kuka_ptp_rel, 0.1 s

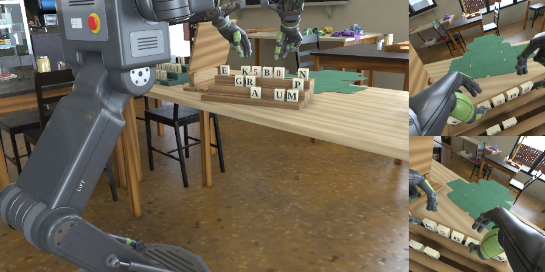R joints 101 33 -116 73 -74 33 -150, 644 -132 941, -7 33 -94, 98 20 0, 30, tips 14 24 124, 24 69 125, 6 70 125, -10 40 66, -21 39 60. L joints 77 20 -77 83 45 -71 83, 617 5 941, 6 -32 -94, -98 -20 0, 30, tips 15 -25 125, 23 -69 126, 6 -69 125, -10 -40 66, -22 -39 60. Torso joints 393. Base. Camera -616 -913 1127, 69 65 -32, 67 -74 -4

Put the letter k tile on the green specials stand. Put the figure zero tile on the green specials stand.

R: PTP_REL {A1 -1.36, A2 -0.12, A3 0.19, A4 -0.80, A5 -0.08, A6 -0.73, A7 -0.79}
R: GRIP(21.8)
R: SET_thumb({thumb_x 0.4, thumb_y 2.5, thumb_z 0.0})
R: SET_index({index_x 0.0, index_y -2.1, index_z 0.0})
R: SET_middle({middle_x 0.0, middle_y -2.5, middle_z 0.0})
L: PTP_REL {A1 -1.03, A2 -0.16, A3 -0.23, A4 -0.53, A5 -0.82, A6 1.05, A7 0.20}
L: GRIP(19.4)
L: SET_thumb({thumb_x -0.1, thumb_y -3.1, thumb_z 0.0})
L: SET_index({index_x 0.0, index_y 3.0, index_z 0.0})
L: SET_middle({middle_x 0.0, middle_y 2.6, middle_z 0.0})
